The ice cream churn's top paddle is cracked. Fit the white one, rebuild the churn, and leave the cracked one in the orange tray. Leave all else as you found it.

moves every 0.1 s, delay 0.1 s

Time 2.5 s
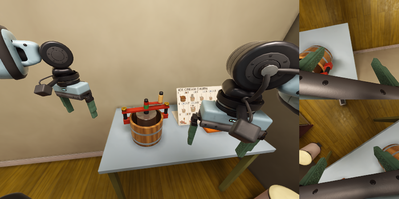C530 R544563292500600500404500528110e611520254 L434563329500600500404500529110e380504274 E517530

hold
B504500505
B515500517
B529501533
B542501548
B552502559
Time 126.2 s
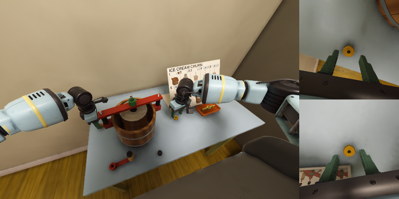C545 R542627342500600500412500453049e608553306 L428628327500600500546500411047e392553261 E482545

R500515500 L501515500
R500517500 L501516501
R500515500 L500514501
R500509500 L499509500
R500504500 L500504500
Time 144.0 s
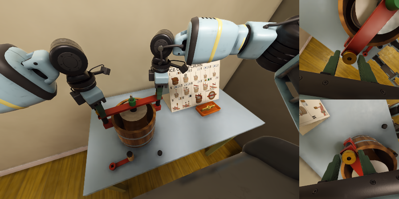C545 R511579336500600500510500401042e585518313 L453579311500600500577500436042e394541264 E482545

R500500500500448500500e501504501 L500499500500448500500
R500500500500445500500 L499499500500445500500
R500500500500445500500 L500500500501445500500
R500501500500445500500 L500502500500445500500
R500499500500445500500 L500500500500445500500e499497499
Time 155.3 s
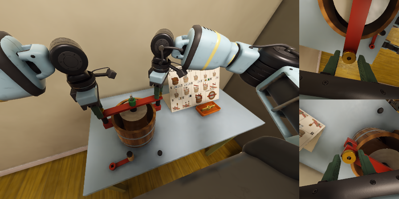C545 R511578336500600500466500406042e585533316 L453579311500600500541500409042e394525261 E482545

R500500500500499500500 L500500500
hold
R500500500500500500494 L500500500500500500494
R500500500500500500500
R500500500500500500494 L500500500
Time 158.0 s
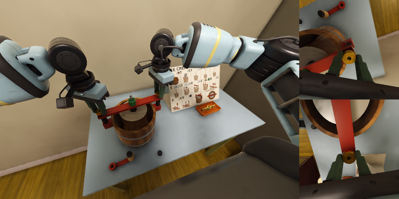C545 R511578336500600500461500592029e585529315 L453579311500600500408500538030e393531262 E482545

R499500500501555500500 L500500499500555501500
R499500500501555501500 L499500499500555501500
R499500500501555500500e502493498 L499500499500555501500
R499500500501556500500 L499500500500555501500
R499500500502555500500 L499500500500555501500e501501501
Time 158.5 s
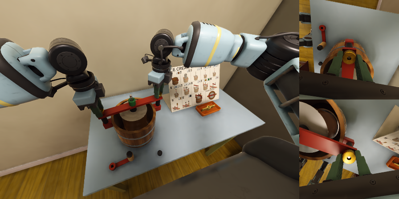C545 R511579336500600499560501580029e585527315 L453579311500600500487500599030e393534262 E482545

R499500500502555500500 L499500500500555500500
R499500500501555500500 L499500500500556500500
R499500500501555500500e499492498 L499500500500556500500e500503500
R499500500501556499500 L499500500500555500500
R499500500500555500500 L499500500500555500500
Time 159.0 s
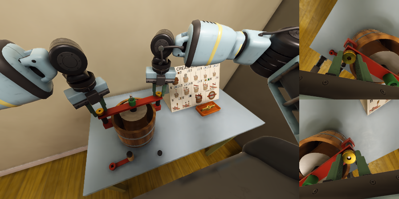C545 R511579336500600500599500488029e586524314 L453579311500600500579500561030e393536263 E482545

R500500500500555500500 L499500500500555500500e500500500
R500500500500555500500 L499500500500555500500
R500500500500555500500e498491498 L499500500500555500500
R500500500500554500500 L499500500500554500500
R500500500500549500500 L500500500500549500500
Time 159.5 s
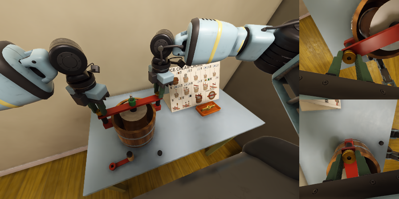C545 R511579336500600500540500408029e585520313 L453579311500600500593500463030e393537263 E482545

R500500500500541500500 L499500500500540500500e502508502
R500500500500524500500 L499500500500523500500
L499500500500508500500e502506502
hold
hold
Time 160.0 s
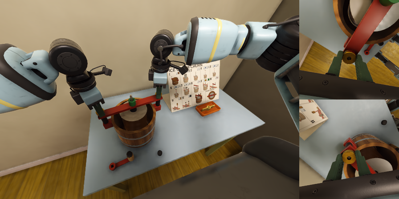C545 R511579336500600500492500400029e585518313 L453579311500600500564500423030e394540263 E482545

R500500500500500500513 L499500500500500500512
hold
hold
hold
R500500500500497500500 L501500500500497500500
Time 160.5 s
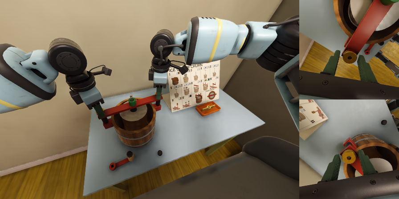C545 R511579336500600500492500400042e585518313 L453579311500600500564500423042e394541263 E482545

R500500500500483500500 L501500500500483500500
R500500500500467500500 L501500500500467500500
R500500500500455500500e501503501 L501500500500455500500e499487499
R500500500500448500500 L500500500500448500500e499482498
R500500500500446500500 L499499500500445500500
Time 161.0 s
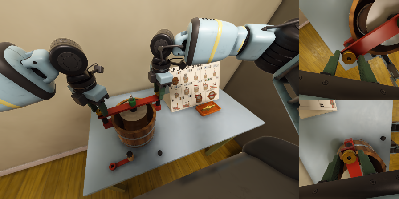C545 R511579336500600500545500411042e585520313 L453579311500600500595500467042e394539263 E482545

R500500500500445500500 L500500500500445500500
R500500500500445500500 L500501500500445500500e499497499
R500500500500445500500 L500500500500445500500
R500500500500445499500 L500499500500445500500
R500500500500445500500e499503501 L500499500500445500500e501494500
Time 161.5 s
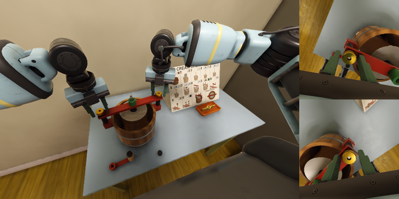C545 R511578336500600500600500494042e586523314 L453579311500600500576500565042e393535263 E482545

R500500500500445500500 L500500500500445500500
R500499500500445500500 L500500500500444500500
R500500500500445500500 L500501500500445500500
R500501500500445500500 L500500500500445500500e501495500
R500500500499445499500 L500500500500445500500
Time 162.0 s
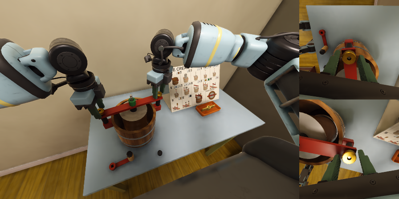C545 R511579336500600500556500583042e586526315 L453579311500600500481500598042e393534262 E482545

R500500500499445499500 L500500500500445500500
R500501500500445500500e500503501 L500501500500445500500e499496499
R500500500500444500500 L500500500500445500500
R500499500500445500500 L500499499500445500500
R499499500500445500500 L500499500500445500500e500494499
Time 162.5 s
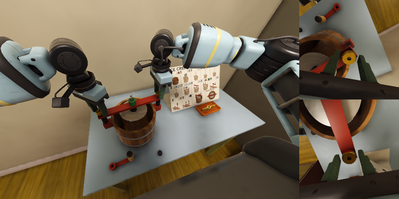C545 R511578336500600500455500590042e586529315 L453579311500600500406500533042e393532262 E482545

R500501500499445500500 L500500500500445500500
R500501500499445499500e501501500 L500500500500445500500
R500500500500445499500 L500500500500445500500
R500499500500445500500 L500499500500445500500e500494499
R500500500499445500500 L500500500500445500500
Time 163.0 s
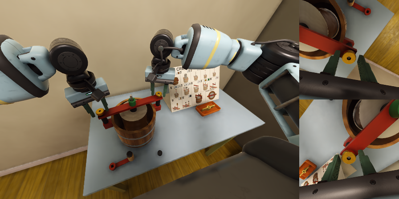C545 R511579336500600500400500507042e585531316 L453579311500600500424500435042e394529262 E482545

R500500500499445500500 L500500501501445500500e501493499
R500501500500445500500 L500501500500445500500
R500500500500446500500 L500500499500445500500
R500499500500451499500e499501500 L500499500501451500500e501491498
R500500500500459499500 L500500500501460500500
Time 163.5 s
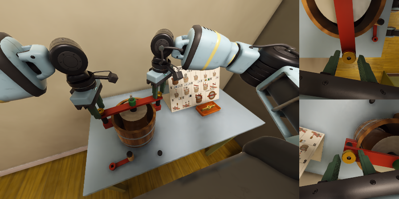C545 R511578336500600500442500418042e585533316 L453579310500600500517500401042e394526261 E482545

R500500500500477500500 L500500500500477500500
R500501500500492500500
L500500500500499500500
hold
hold
R500500500500501500494 L500500500500500500494
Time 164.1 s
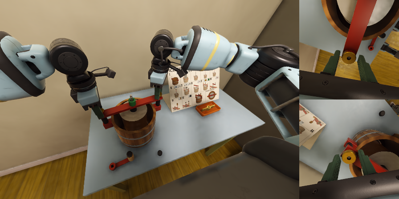C545 R511579336500600500469500405042e585534316 L453579311500600500544500410042e394524261 E482545

hold
R500500500500500500494 L500500500500500500494
hold
R500500500500500500494 L500500500500500500494
hold
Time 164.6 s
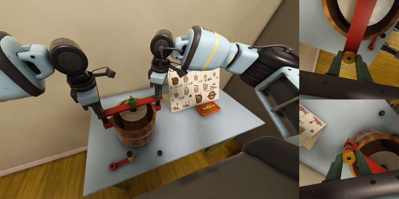C545 R511579336500600500469500405032e585534316 L453579311500600500544500410030e394524261 E482545

L500500500500500500494
hold
R500500500500503500494 L500500500500503500500
R500500500500517500500 L500500500500517500500
R500500500500533500500 L500500500500533500500
R500500500500544500500e502496499 L500500500500545500500
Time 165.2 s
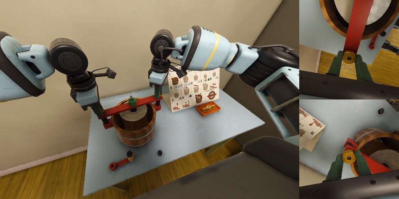C545 R511579336500600500458500409030e585534316 L453579311500600500534500406029e394525261 E482545

R500500500500551500500 L500500500500552500500
R500500499501554501500 L500500500499554500500e500505501
R500500499501556501500 L500500500499555500500
R500500499500556500500e500494499 L500500500499555500500e499504502
R500500499500555500500 L500500500499555500500
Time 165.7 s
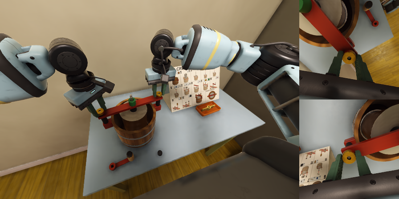C545 R511579336500600501402500481030e585532316 L453579311500600500443500418029e393528261 E482545

R500500499500555500500 L500500500500556500500
R499500499500555501500 L500500499500555501500e499503500
R499500499501556501500e501495499 L500500499500555501500
R499500499501555501500 L500500499499555500500
R499500500501555501500 L500500499499556501500
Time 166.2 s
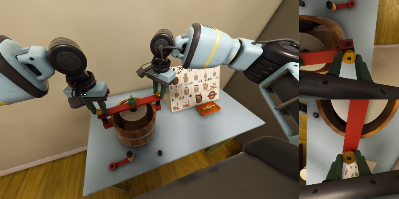C545 R511578336500600500427501568030e585530315 L453579311500600501400500497029e393530262 E482545

R499500500501555501500e500495499 L500500500500556501500
R499500500501555500500 L500500500500555500500
R499500500501556500500 L499500500500555500500e501502501
R499500500502555500500 L499500499500556500500
R499500500502555500500 L499500500500555500500
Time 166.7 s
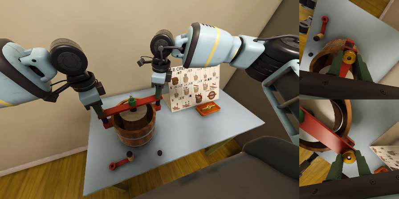C545 R511579336500600499533501594030e585528315 L453579311500600500457500590029e393534262 E482545

R499500500502556500500e500493499 L499500500500555500500e500502501
R499500500501555500500 L499500500500555500500
R499500500501554499500 L499500500500555500500
R499500500501555499500 L499500500500556500500e501502501
R499500500501556499500 L499500500500555500500
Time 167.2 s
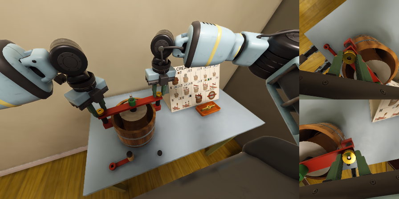C545 R511579336499600500598501520030e586525314 L453579311500600500556500583029e393536263 E482545

R500500500500556499500e498490498 L499500500500555500500
R500500500500555500500 L499500500500555500500
R500500500500555500500 L499500500500556500500e501500501
R500500500500555500500 L499500500500555500500
R500500500500555500500 L499500500500554500500
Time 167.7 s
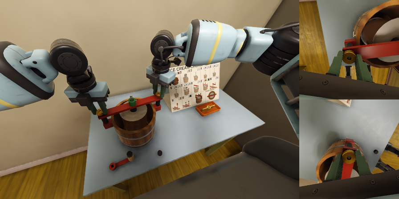C545 R511579336500600500567500425030e585521314 L453579311500600500600500493029e394537263 E482545

R500500500500550500500 L499500500500550500500
R500500500500542500500e498492498 L499500500500543500500e502509502
R500500500500525500500 L499500500500526501504
L499500500500510500500
R500500500500504500500
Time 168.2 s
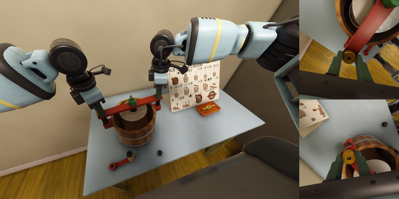C545 R511579336500600500496500400030e585518313 L453579311500600500567500426030e394540263 E482545

hold
hold
hold
R500500500500502500510 L500500500500501500515
hold
hold
